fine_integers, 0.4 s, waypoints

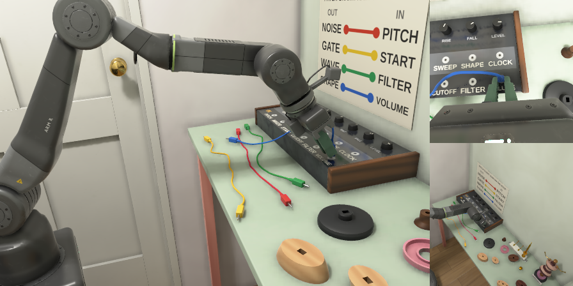R 713 -285 78, 50 -12 -86, -24 -97 0, 12. Base. Camera 199 -816 401, 39 84 -38, 89 -45 -8
71345,-28549,7754,29464,-3540,8098,1172,0,0,0

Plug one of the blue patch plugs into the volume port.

71379,-28576,6150,29549,-3543,7806,26,10,19,0
